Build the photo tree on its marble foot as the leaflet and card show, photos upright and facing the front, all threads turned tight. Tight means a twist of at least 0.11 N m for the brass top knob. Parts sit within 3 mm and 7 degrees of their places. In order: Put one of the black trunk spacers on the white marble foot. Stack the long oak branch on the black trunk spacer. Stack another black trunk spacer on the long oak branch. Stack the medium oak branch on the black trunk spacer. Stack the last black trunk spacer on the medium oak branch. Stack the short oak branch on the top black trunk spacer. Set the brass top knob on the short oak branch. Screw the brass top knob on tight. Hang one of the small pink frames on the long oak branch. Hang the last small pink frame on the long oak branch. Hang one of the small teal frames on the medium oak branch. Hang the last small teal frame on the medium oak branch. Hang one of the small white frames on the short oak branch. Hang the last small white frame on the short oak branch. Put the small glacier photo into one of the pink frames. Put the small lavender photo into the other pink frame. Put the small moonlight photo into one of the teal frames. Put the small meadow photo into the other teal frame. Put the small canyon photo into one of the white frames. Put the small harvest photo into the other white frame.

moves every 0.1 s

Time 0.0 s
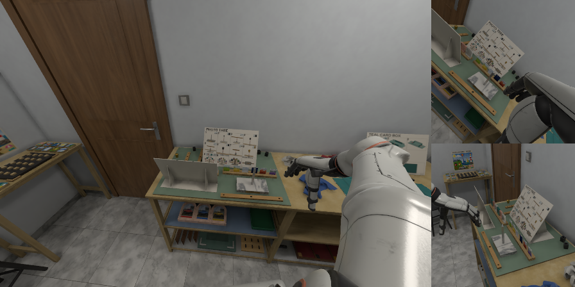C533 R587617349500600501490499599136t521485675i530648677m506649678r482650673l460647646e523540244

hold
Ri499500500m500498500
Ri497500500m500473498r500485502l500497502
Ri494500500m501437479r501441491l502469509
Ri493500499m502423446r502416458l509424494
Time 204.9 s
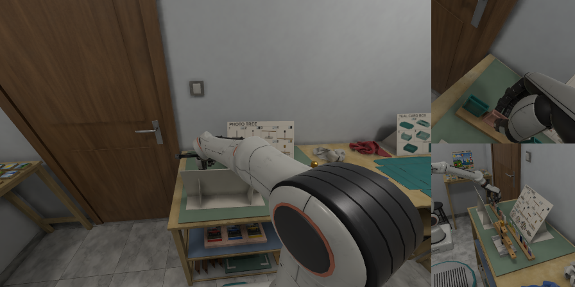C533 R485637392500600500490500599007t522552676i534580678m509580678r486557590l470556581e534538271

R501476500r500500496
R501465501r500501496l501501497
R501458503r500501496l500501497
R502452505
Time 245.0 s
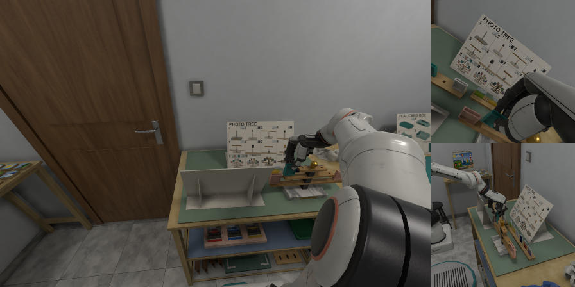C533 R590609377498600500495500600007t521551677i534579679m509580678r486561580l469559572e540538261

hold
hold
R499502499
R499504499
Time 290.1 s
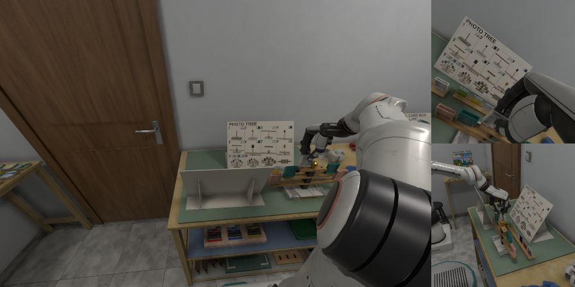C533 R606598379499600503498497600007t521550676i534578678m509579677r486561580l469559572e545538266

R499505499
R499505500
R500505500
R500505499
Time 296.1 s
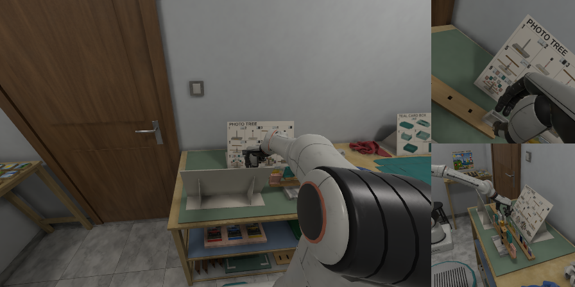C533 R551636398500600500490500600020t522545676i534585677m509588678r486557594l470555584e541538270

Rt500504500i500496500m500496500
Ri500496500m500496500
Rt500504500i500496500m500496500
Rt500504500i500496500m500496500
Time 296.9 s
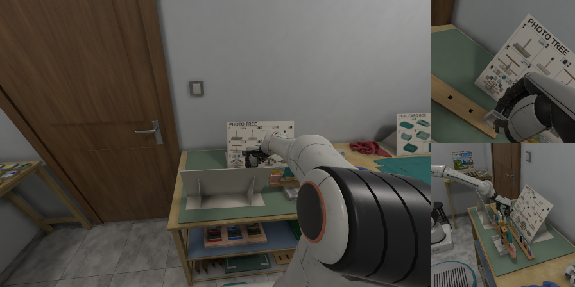C533 R550637398500600500490500599009t522550676i533580678m509581678r486557593l470555584e541538270

R501489500t501518494i499492497m499493496r500500496l501501496
R502478500r500500496l501501496
R508468502r500500496l501501496
R515462504t501515495i498491497r500500496l500501497
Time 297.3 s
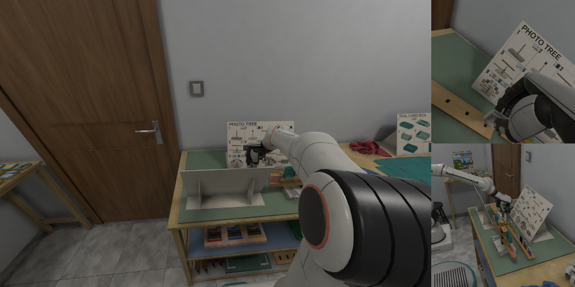C533 R552629399500600501490499599007t522552676i534580678m509581677r486557588l471557578e541538269

R522459507r499501496l500501497
R527458509500501500500r499501496l500501497
R529458510
R530458510501501500500r500501497l500501497
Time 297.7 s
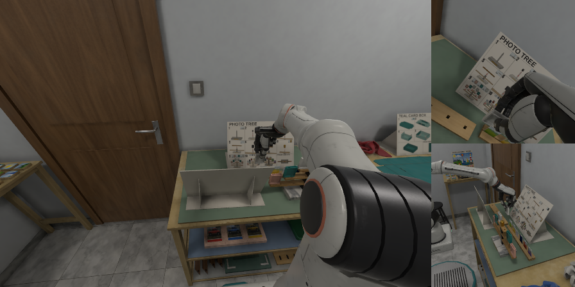C533 R563610403500600501491499600007t521552676i534580678m509581677r486558583l470558575e542538271

R531458509
R532461507r500502498l500501498
R537468501501501499500
R543476494
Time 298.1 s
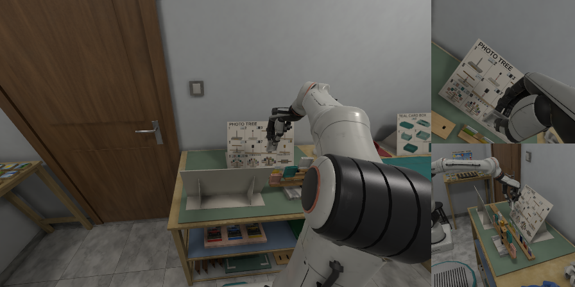C533 R577594406500600502492498600007t521552676i534580678m509581677r486560580l469559572e546540277

R547486487r499502499
R548495482
R547499480501501499500
R548499478
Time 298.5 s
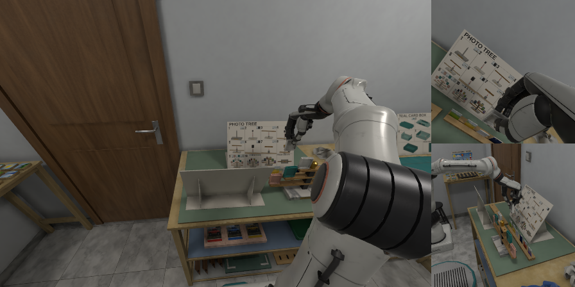C533 R598590400501600504492496600007t521552676i534580678m509581677r485561580l469559572e551540278

R548500478
R548500479
R547500479500501499500
R544500477
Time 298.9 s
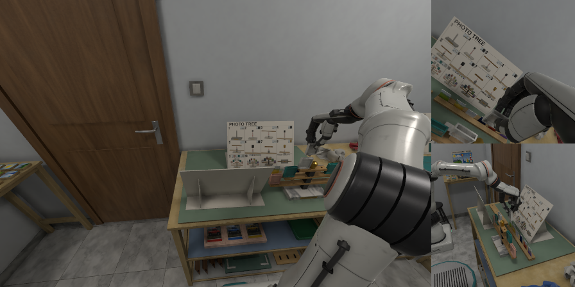C533 R617590392501600504493496600007t521552676i534580678m509581677r485561580l469559572e558542280

R530501478
R515503481
R504509487
R499513493
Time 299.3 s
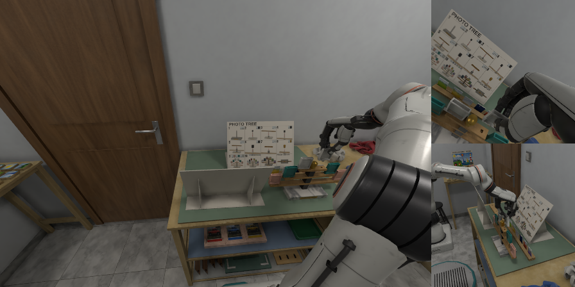C533 R629592383502600505493495600007t521552676i534580678m509581677r485561580l469559572e560542278

R498510497
hold
hold
hold
hold
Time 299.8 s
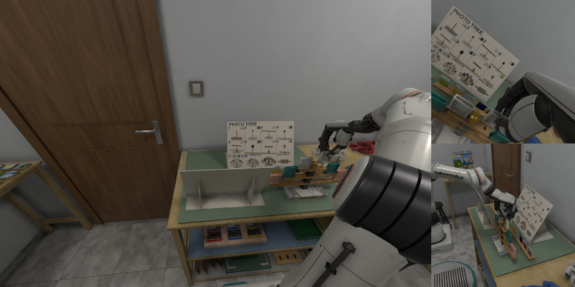C533 R629595382502600504493496600007t521552676i534580678m509581677r485561580l469559572e559542278

R500500498500501500500
R500501496500502501500
R499502495500502502500
R499503495
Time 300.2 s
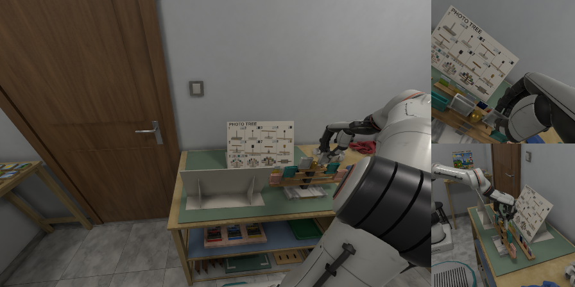C533 R629596381500600504496496600007t521552676i534580678m509581677r485561580l469559572e559542277

R499503496500501501500
R499503498
R499504499
R499505499
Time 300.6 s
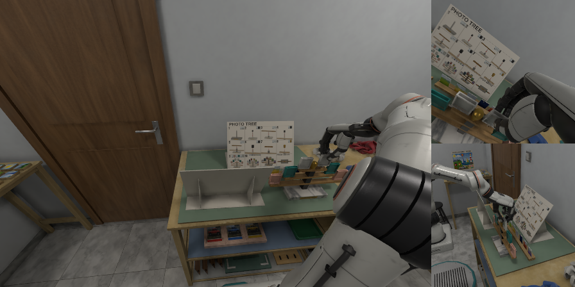C533 R629598380500600504497496600007t521552676i534580678m509581677r485561580l469559572e558541276

R499505499
R499505499
R499505499
R499505500
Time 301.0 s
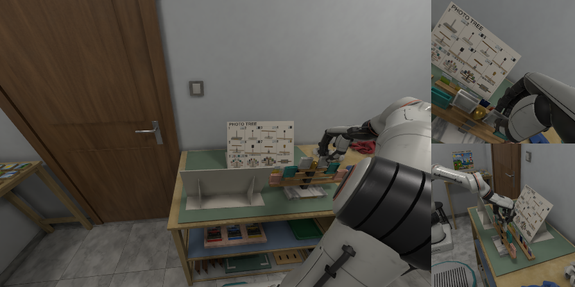C533 R628600380500600504497496600007t521552676i534580678m509581677r485561580l469559572e558541276

R500504500
R499499499
hold
hold
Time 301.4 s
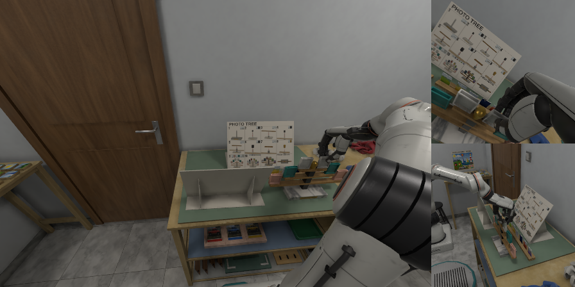C533 R628601380500600504497496600007t521552676i534580678m509581677r485561580l469559572e558541276

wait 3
R500499500t502512497i498492498m500494498
Rt501505499i499497499m500498499
Rt500499500i500501500m500501500
R499498499
R499496499t500499500i500502500m500502500
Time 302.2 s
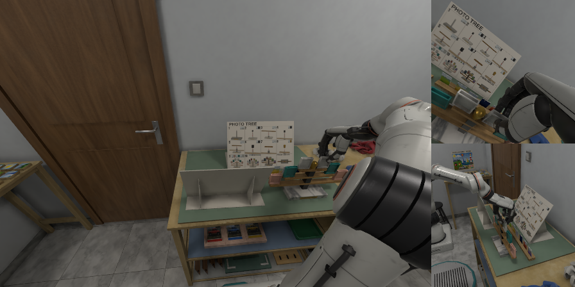C533 R628600380500600504497496600010t521550676i534581678m509582678r485561580l469559572e558541276

R499492499t500498500i500502500m500502500
R499488499t500495500i500506500m500505500r500499501l500499501
R500486499t500493500i500507500m500506500r500497504l500498505
R500490500t500495500i500506500m500505500r500499504l501496506
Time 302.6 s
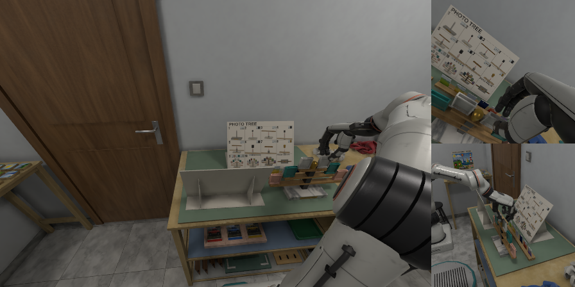C533 R629596380500600504496496600020t521545676i533587678m509587677r486560581l469558574e558541276

Rm500503500r500498509l501498507
hold
Ri500501500r500500505l501500503
R498498500r500500503l501500502
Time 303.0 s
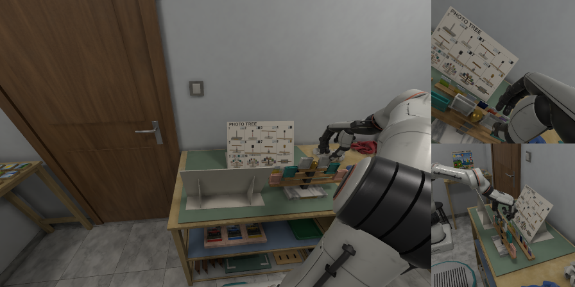C533 R629595380500600504496496600025t521543676i534590678m509590678r486558590l469556581e558541277

R495492506r500500503l501500502
R490485514l501500503
R483482525499499499500r500499502
R479484531t500502500i500497500m500498500
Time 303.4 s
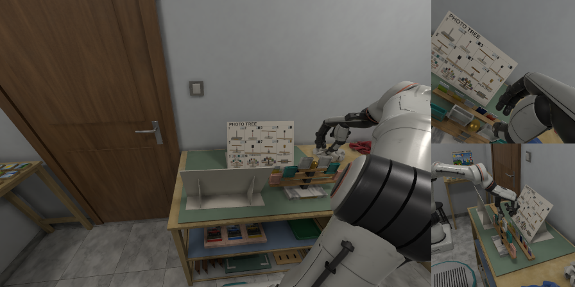C533 R624590386500600503496497600026t521543676i534590678m509590678r486558593l470555584e559542279

R480493529i500499500m500499500
R485504522500499500500t501508498i500496499m500497499r500500497l500500498
R487521518500499500500t500501500i500499500m501500500r500501500l500500501
R487536518500499500500t501505499i500497499m500498499r500500499l500500499
